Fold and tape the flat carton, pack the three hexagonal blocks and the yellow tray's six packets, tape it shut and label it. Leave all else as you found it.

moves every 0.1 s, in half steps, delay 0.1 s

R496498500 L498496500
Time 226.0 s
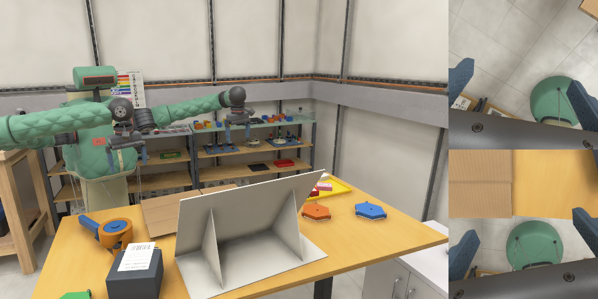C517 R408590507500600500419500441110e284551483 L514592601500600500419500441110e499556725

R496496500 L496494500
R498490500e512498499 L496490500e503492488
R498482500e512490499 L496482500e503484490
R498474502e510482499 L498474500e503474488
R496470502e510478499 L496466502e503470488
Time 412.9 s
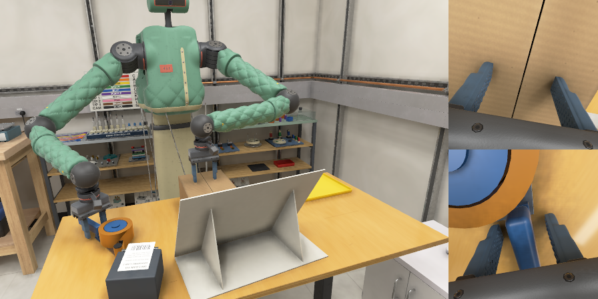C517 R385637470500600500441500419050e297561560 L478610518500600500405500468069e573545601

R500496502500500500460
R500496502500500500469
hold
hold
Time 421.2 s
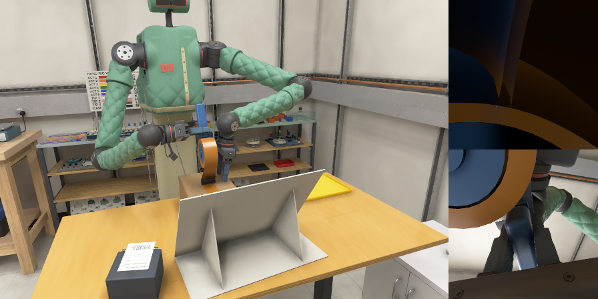C517 R482560524595500531472542586022e347608589 L494609522485599495468500595070e590531612

R468518592478500493500
R470518588480500493500
R469520586480498493500
R467522586480498493500
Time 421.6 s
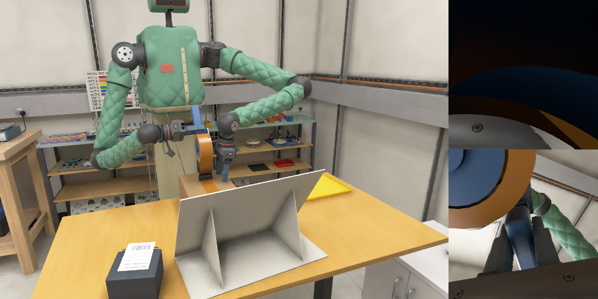C517 R476563543595500531475559577022e338612604 L494609522485599495468500595070e590531612

R469524584480498493500
R469524584480500493500e464512570
R469526584482500495500e465510572
R469526584482500495500e465506574
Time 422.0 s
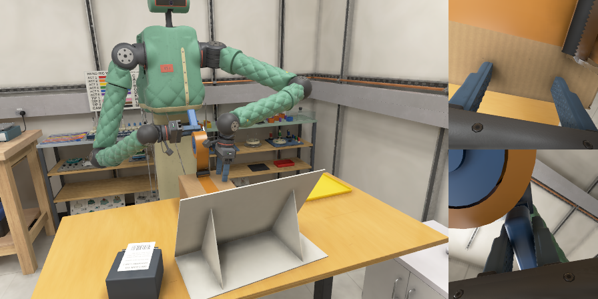C517 R470568559595500531479572566022e330615619 L494609522485599495468500595070e590531612

R471530582480498493500e465502572
R471532582480498493500e465498572
R469538586476498494500e461496583
R468548588471500492500e460492591
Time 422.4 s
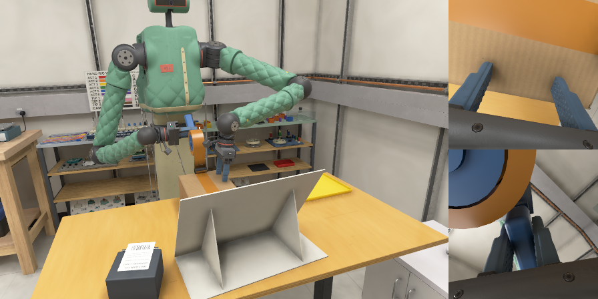C517 R466573574595500531483583553022e324615632 L494609522485599495468500595070e590531612

R474560570469500490500e469494578
R485560541469498488500e487498553
R496546506477498491500
R505528484488500497500
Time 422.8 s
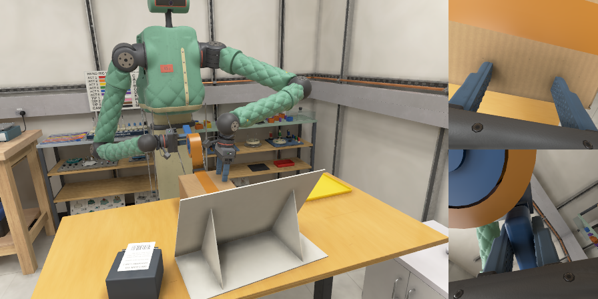C517 R462586586595500532489593535022e318614650 L494609522485599495468500595070e590531612

R507524482494500498500
R503530490
R500534494
R500534494
